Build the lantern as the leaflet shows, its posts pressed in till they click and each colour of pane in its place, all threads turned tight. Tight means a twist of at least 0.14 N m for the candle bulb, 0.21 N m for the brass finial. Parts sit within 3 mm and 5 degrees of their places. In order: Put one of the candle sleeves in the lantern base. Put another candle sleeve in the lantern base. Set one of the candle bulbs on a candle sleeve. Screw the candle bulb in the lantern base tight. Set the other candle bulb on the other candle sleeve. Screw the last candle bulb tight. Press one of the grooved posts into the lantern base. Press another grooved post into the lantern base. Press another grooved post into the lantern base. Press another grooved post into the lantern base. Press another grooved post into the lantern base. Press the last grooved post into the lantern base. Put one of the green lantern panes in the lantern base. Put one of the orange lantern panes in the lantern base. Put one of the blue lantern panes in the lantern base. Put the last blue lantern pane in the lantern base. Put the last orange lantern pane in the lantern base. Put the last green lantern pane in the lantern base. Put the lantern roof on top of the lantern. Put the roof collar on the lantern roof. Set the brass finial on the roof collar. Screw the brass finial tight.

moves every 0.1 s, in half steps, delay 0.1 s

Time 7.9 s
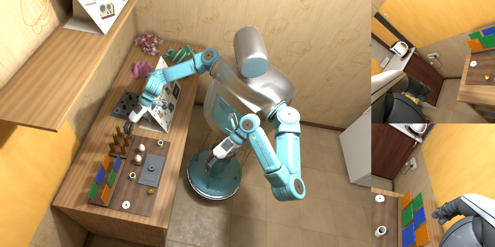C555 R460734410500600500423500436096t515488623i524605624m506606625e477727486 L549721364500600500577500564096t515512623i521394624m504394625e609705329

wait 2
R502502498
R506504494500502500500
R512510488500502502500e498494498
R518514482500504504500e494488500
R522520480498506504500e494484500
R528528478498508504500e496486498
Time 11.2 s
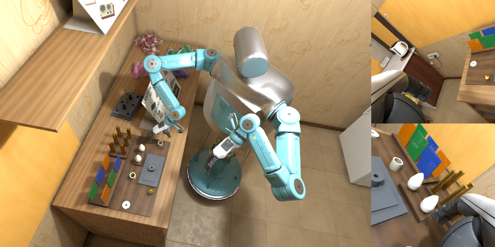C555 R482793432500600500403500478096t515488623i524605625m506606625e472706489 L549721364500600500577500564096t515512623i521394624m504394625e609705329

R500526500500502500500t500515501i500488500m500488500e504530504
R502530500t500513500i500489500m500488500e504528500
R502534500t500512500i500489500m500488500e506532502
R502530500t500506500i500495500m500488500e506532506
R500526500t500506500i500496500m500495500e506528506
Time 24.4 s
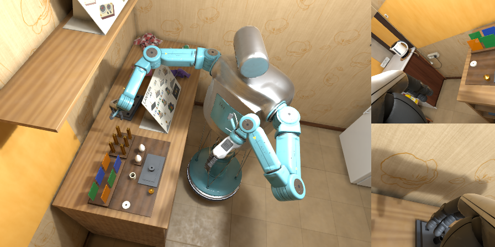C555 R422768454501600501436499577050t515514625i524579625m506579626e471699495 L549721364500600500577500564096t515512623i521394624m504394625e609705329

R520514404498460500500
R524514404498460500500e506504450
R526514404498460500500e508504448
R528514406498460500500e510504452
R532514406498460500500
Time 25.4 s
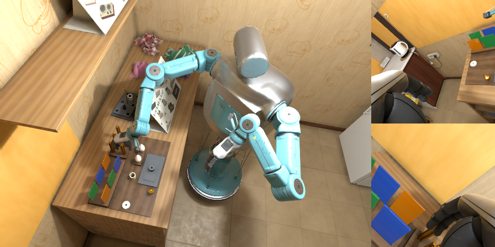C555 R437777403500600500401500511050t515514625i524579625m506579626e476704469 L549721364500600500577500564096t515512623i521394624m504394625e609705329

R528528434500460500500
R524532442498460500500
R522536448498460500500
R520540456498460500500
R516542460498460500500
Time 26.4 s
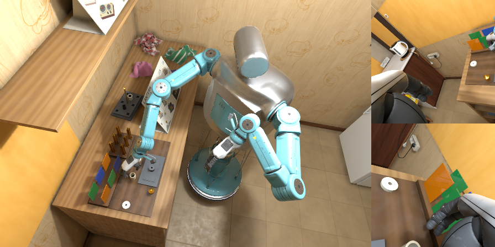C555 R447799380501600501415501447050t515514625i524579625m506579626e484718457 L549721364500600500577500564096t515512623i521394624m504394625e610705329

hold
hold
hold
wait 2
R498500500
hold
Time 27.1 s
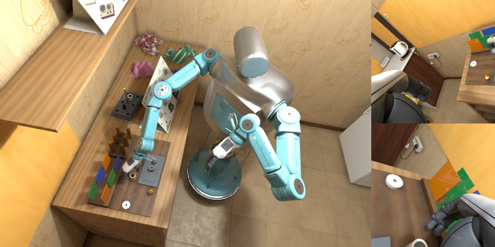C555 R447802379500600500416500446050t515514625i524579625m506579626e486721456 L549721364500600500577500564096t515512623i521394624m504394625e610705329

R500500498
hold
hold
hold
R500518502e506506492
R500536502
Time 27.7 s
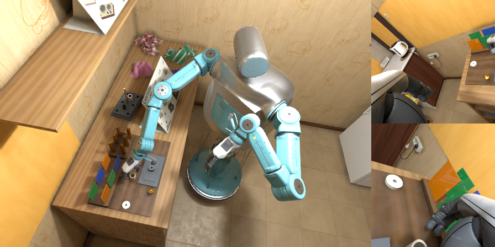C555 R447802379500600500416500446050t515514625i524579625m506579626e486721456 L549721364500600500577500564096t515512623i521394624m504394625e610705329

R502544500
R500538500
R500524500
hold
hold
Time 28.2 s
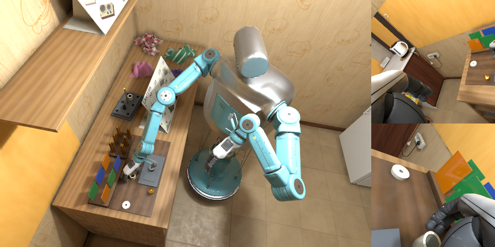C555 R447811380501600500416500446050t515514625i524579625m506579626e491727453 L549721364500600500577500564096t515512623i521394624m504394625e609705329

hold
Rt500505500i500495500m500495500
hold
Rt500505500i500495500m500495500
Rt500504500i500495500m500495500
Rt500504500i500495500m500495500
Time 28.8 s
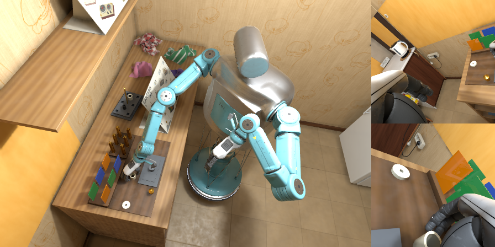C555 R447811380500600500416500446041t515519625i524574625m506574625e491727452 L549721364500600500577500564096t515512623i521394624m504394625e609705329

R502500500t500504500i500495500m500495500
Rt500505500i500495500m500495500
Rt500505500i500495500m500495500
Rt500505500i500495500m500494500
Rt499501500i500499500m500499500
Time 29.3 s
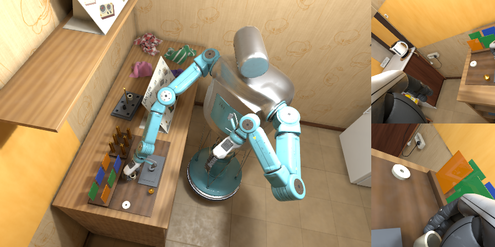C555 R448811380500600500416500446028t516524625i524566625m506567626e491727453 L549721364500600500577500564096t515512623i521394624m504394625e609705329

Rt500506498i499498499m500498498
Rt500512497i499496499m500496498
Rt501515496i499494498m500493497
Rt501513497
Rt501513497i499493498
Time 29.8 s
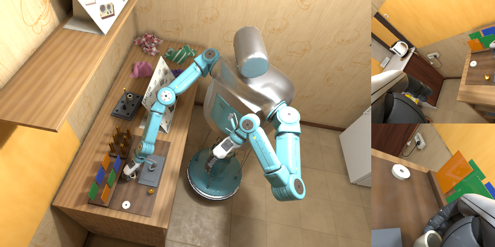C555 R448811380500600500416500446025t515526624i524565625m506566625e491727453 L549721364500600500577500564096t515512623i521394624m504394625e609705329

R500496500
R500478500
R498454502
R498428504500504500500
R496410512500510500500e458432530
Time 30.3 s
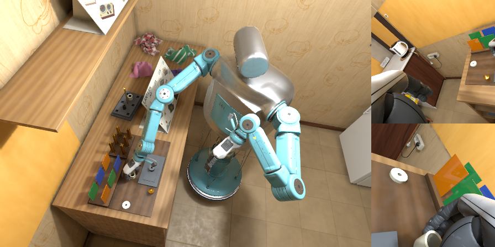C555 R447806380500600500416500446025t515526624i524565625m507566625e488724455 L549721364500600500577500564096t515512623i521394624m504394625e609705329

R494404528500520500500e458428536
R488412548502530500500e462434542
R484426566502536500500e466446552
R480438582502536498500e468454562
R476452594500534498500e470464570
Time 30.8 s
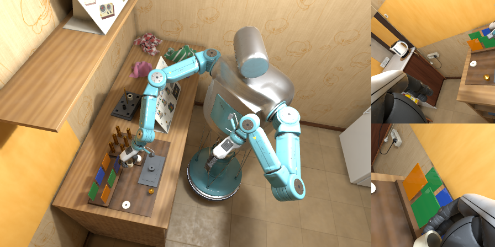C555 R445784389499600500407499464024t515526624i524565625m507566625e478707465 L549721364500600500577500564096t515512623i521394624m504394625e609705329

R474466602500532500500e476468574
R474478606502530500500
R474484606502530498500
R472492608502528498500
R472492606500528500500
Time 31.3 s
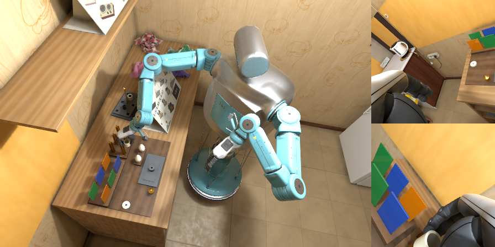C555 R440776412499600500401499489024t515526624i524565625m507566625e472700485 L549721364500600500577500564096t515512623i521394624m504394625e610705329

R474496606500526500500e498490578
R474498606502526500500e502490574
R474502606502526500500e506494572
R474504606502528500500e510498570
R474506606500528500500e512502566
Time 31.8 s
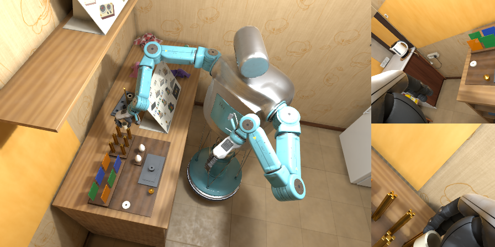C555 R432774442499600500401499515024t515526624i524565625m507566625e472698505 L549721364500600500577500564096t515512623i521394624m504394625e610705329

R474510606500526500500e514504562
R474514606502526500500
R474514604502528500500
R474520604500530500500
R474526602500530500500
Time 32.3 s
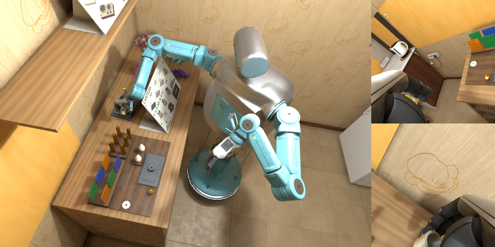C555 R425777470499600500408499539024t515526624i524565625m507566625e476700522 L549721364500600500577500564096t515512623i521394624m504394625e610705329

R476534596502534500500
R478540586502536500500
R482548572500536500500e500512498
R486552554500534500500e494514484
R492550532500524500500e490516476
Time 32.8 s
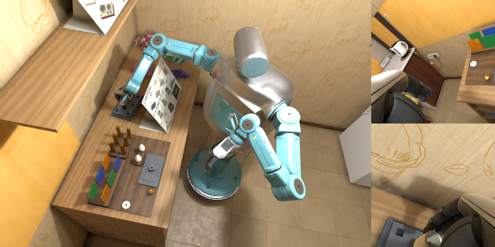C555 R420786493500600500424499565024t515526624i524565625m507566625e478703528 L549721364500600500577500564096t515512623i521394624m504394625e610705329

R496544516502512500500
R500526506500504502500
R500508500500502502500
R500500500
hold
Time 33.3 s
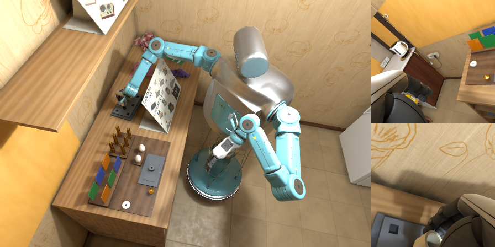C555 R418795498499600501432499573024t515526624i524565625m507566625e477706524 L549721364500600500577500564096t515512623i521394624m504394625e609705329

hold
R500502500498500500500
R502504500
R502506500498500500500
R500508500
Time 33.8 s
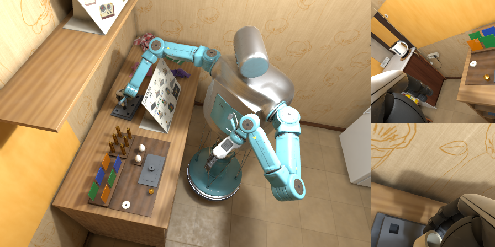C555 R419796498499600500432500574024t515526624i524565625m507566625e477706524 L549721364500600500577500564096t515512623i521394624m504394625e609705329

R500510500
R500512498
R500512500
R500510500
R500510500
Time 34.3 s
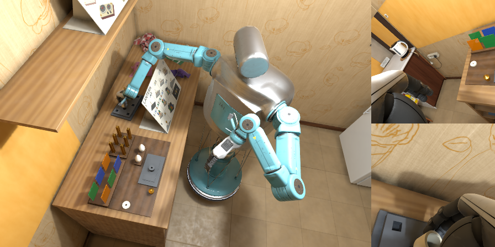C555 R419798498499600499432500574024t515526624i524565625m507566625e477707523 L549721364500600500577500564096t515512623i521394624m504394625e609705329

R500510500
hold
hold
R500500500
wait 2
R500508500
R500516500
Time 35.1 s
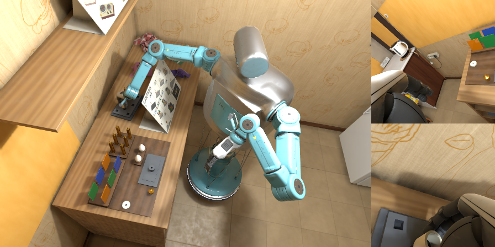C555 R419800498499600499432500574024t515526624i524565625m507566625e476708522 L549721364500600500577500564096t515512623i521394624m504394625e609705329

R500520500
R500520500
R500518500
R500516500t502513497
hold
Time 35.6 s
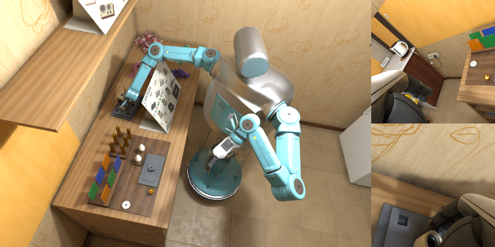C555 R419805498499600499432500573024t515526624i524565625m507566625e476711520 L549721364500600500577500564096t515512623i521394624m504394625e609705329

R500504500
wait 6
R502502500
hold
hold
hold
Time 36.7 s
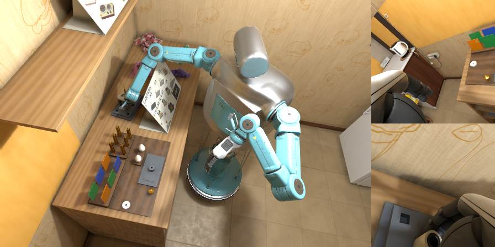C555 R419806498499600499432500574025t516526624i524566625m507566625e476711520 L549721364500600500577500564096t515512623i521394624m504394625e609705329

Rt500507498i499497499m500497499
Rt499500500i500499500m500499500
Rt500499500i500501500m500501500
R500498500t500498500i500501500m500502500
R500482500t500498500i500502500m500502500
R500460498t500497500i500503500m500503500
R504434490t500492500i500509500m500508500
R510418478t499490500i500512500m500511500e504462522
R520416456e500462510
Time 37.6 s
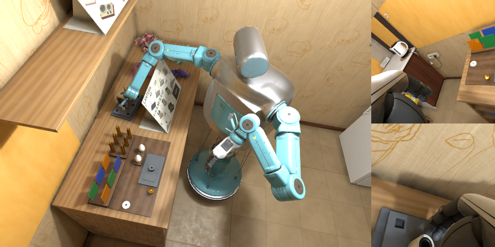C555 R419798497499600499432500574035t516521624i524571625m507571625e477708523 L549721364500600500577500564096t515512623i521394624m504394625e609705329

R532426436
R540440420
R542452412500498498500
R544462406500492498500
R546468404502486498500e484486448
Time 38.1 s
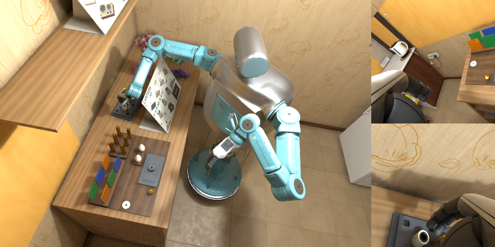C555 R427780480499600499432500573052t515513624i524580625m507580625e475701521 L549721364500600500577500564096t515512623i521394624m504394625e609705329

R548474404502480500500i499500500e484486442
R548480402500474500500e486488442
R548486402500470498500
R548490402500470498500
R548496402500470498500
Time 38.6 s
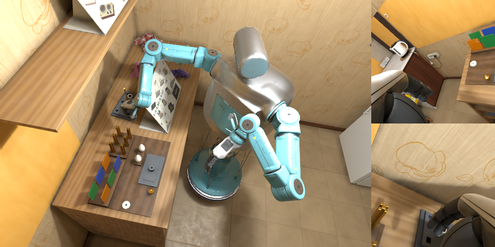C555 R440774455499600500419499559052t515513624i523580625m507580625e472699507 L549721364500600500577500564096t515512623i521394624m504394625e609705328

R550504402500470500500e498502428
R548514402500468500500e500504428
R546524406500466500500e504510430
R538540422500464498500e506520442
R530552438498464498500
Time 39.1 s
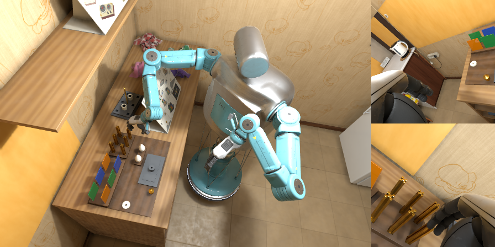C555 R452776430500600501406499534052t515513624i523580625m507580625e471700488 L549721364500600500577500564096t515512623i521394624m504394625e609705329

R520578462498472500500
R510592480498482500500
R502588492e510546480
R498570500e508536484
R498552500e508528488
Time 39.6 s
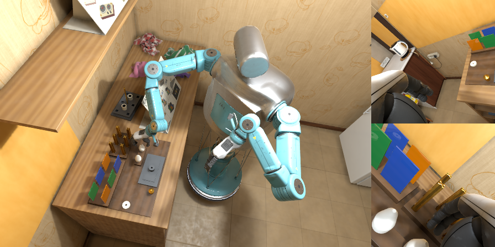C555 R457793420501600500401500513052t515513624i523580625m507580625e474710480 L549721364500600500577500564096t515512623i521394624m504394625e610705329

R500540502
R500522500
hold
hold
R500500502500498500500
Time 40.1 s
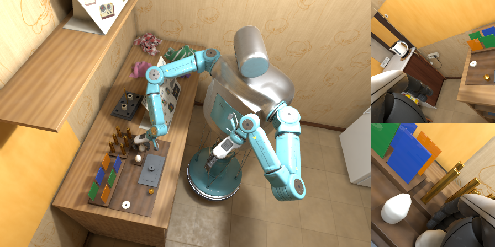C555 R456804420500600500401500513052t515513624i523580625m507580625e475715478 L549721364500600500577500564096t515512623i521394624m504394625e610705329

hold
hold
hold
R498498498t500503500i500497500m500497500
Rt500505500i500495500m500495500
Rt500505500m500495500
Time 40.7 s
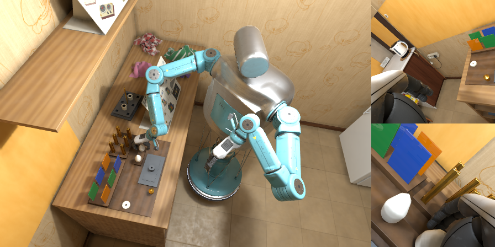C555 R456804420500600500401500512051t515513624i523580625m507580625e475715478 L549721364500600500577500564096t515512623i521394624m504394625e610705329

R498500500t500505500i500495500m500495500
Rt500504500i500495500m500495500
Rt500504500i500495500m500495500
Rt500504500i500495500m500495500
Rt500504500i500495500m500495500
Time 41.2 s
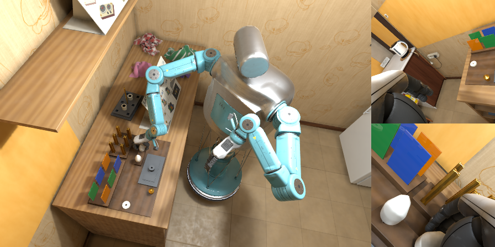C555 R456804420500600500401500512036t515520624i523572625m507571625e475715478 L549721364500600500577500564096t515512623i521394624m504394625e610705329

Rt500504500i500495500m500495500
Rt499500500i500495500m500499500
Rt500501500i500499500m500499500
Rt500509498i500497499m500496498
Rt501517496i499495498m499492497
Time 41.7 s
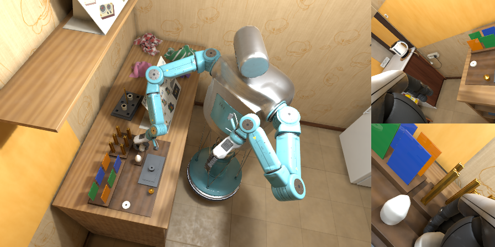C555 R456804420500600500401500512030t515522625i524566626m507567626e475715478 L549721364500600500577500564096t515512623i521394624m504394625e610705329

Rt502522494i499491497m499490496
Rt502520495
R500496500
R500482500m500490497
R500464500
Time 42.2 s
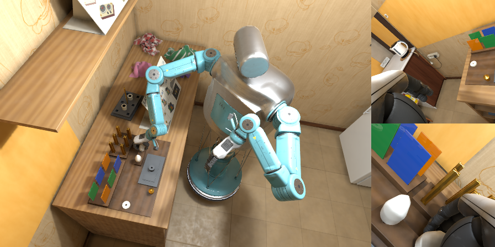C555 R456803420500600500401500512026t516525624i524566625m506567625e475715478 L549721364500600500577500564096t515512623i521394624m504394625e610705329

R498444502
R496428506e488456518
R488414516e486444532
R478406528e488442546
R468408544e490446566
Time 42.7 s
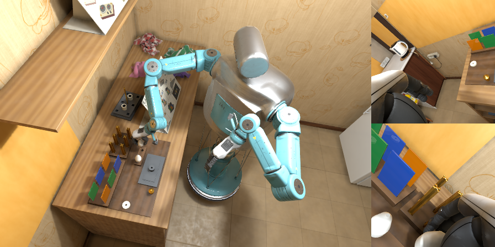C555 R455788422500600500401500512026t516525624i524566625m506566625e472706483 L549721364500600500577500564096t515512623i521394624m504394625e609705329

R460416556e494452576
R454428566e500462580
R446436572e506466586
R444446580500500502500
R444456584502498502500
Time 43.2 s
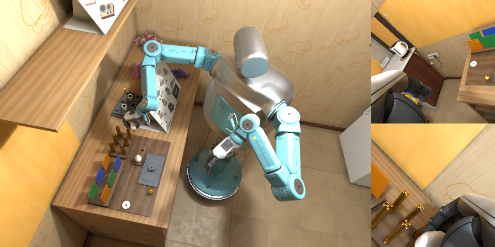C555 R444767437500600500401500512026t516525624i524566625m506566625e471694503 L549721364500600500577500564096t515512623i521394624m504394625e610705329

R444458586502492500500
R448462590500486500500
R456466596500484502500
R462468598500482502500
R468470600500480500500
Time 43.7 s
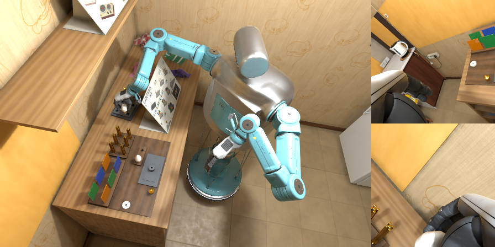C555 R431757460499600500400499504026t516525624i524566625m506566625e478693527 L549721364500600500577500564096t515512623i521394624m504394625e610705329

R474474604500480500500
R484480608500480500500
R490482610500480502500
R496488610502480500500
R500494610502478500500e570538554
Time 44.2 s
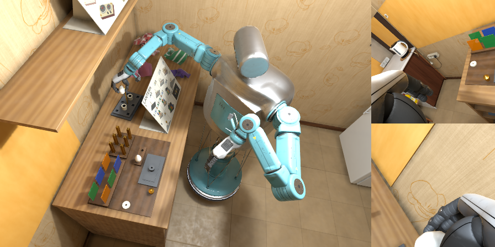C555 R425750487499600499401499486026t516525624i524566625m506566625e494699550 L549721364500600500577500564096t515512623i521394624m504394625e610705329

R502510608500476500500
R502528602500474500500
R502554590502472500500
R502574570502472500500
R500594544500480500500e514512506
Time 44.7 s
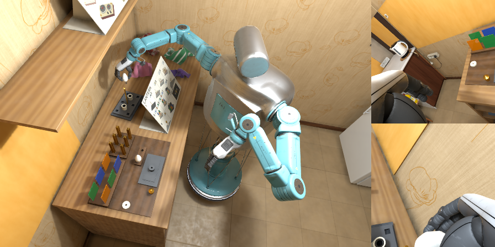C555 R425755514499600500406499465026t516525624i524566625m506566625e510707561 L549721364500600500577500564096t515512623i521394624m504394625e610705329

R500604522500488500500e500510498
R500606508e482498490
R500598502t500519494m500490496e466476484
R502578502e464474482
R500554500e472482484
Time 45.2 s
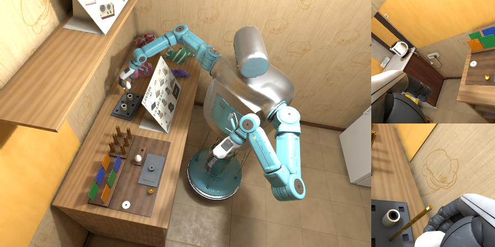C555 R425781520499600500411499455026t516525624i524566625m506566625e508707560 L549721364500600500577500564096t515512623i521394624m504394625e609705329

R500528500e484492490
hold
hold
hold
hold
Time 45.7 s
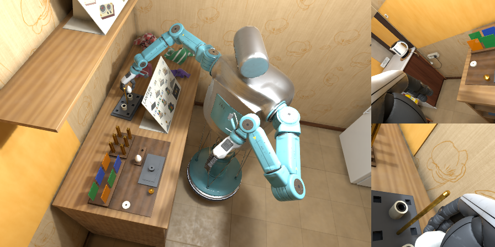C555 R426788520499600500411499455026t515525624i524566625m507566625e504704558 L549721364500600500577500564096t515512623i521394624m504394625e609705329

hold
R498498498
hold
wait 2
R502502498502500502500
R502504498
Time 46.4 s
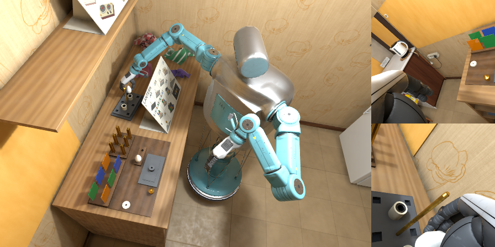C555 R425788520499600500411499455026t515525624i524566625m507566625e504704557 L549721364500600500577500564096t515512623i521394624m504394625e609705329

R502506500
R502510500e492492496
R502512500t502519495i498491497e490490494
R500510500
R500512500
